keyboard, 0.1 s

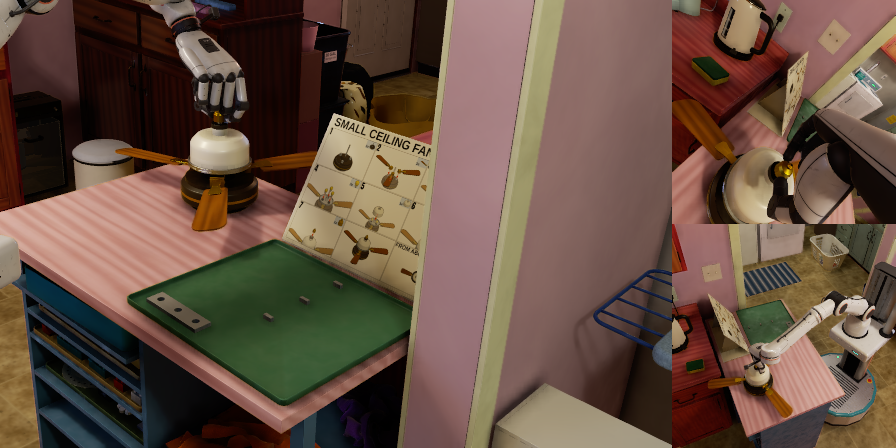R -219 573 1726, 0 100 -1, 76 0 -65, 17, tips 24 39 155, 25 91 157, 9 64 92, -14 59 81, -31 59 74. Base. Camera 765, 2 42 91, 100 -6 0

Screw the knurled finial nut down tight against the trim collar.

> q8 middle 0 0 2 little 0 0 1
